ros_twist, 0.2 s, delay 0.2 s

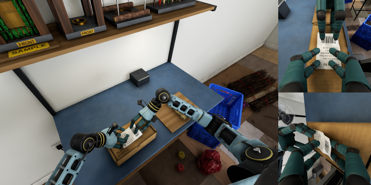R 476 -68 110, -2 73 -68, 4 -68 -73, 22, tips 18 -19 131, 19 19 131, -19 23 130, -19 -20 131. L 486 6 107, 4 -71 -70, -100 -3 -3, 22, tips 19 19 131, 19 -19 131, -19 -19 131, -19 19 131. Base. Camera 202 112 743, 55 -40 -74, -58 -81 0

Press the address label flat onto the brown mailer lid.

right_twist: {linear: {x: -0.002, y: 0.002, z: -0.001}, angular: {x: 0.01, y: 0.00, z: -0.01}}
right_gripper: {position: 0.023}
right_thumb: {thumb_x: 0.000, thumb_y: 0.000, thumb_z: 0.000}
right_index: {index_x: 0.000, index_y: 0.000, index_z: 0.000}
right_middle: {middle_x: 0.000, middle_y: -0.014, middle_z: 0.002}
right_ring: {ring_x: 0.000, ring_y: 0.000, ring_z: 0.000}
left_twist: {linear: {x: -0.001, y: -0.003, z: 0.000}, angular: {x: 0.00, y: 0.00, z: 0.00}}
left_gripper: {position: 0.022}
left_thumb: {thumb_x: 0.000, thumb_y: 0.000, thumb_z: 0.000}
left_index: {index_x: 0.000, index_y: 0.000, index_z: 0.000}
left_middle: {middle_x: 0.000, middle_y: 0.000, middle_z: 0.000}
left_ring: {ring_x: 0.000, ring_y: 0.000, ring_z: 0.000}
cmd_vel: {linear: {x: 0.000, y: 0.000}, angular: {z: 0.00}}
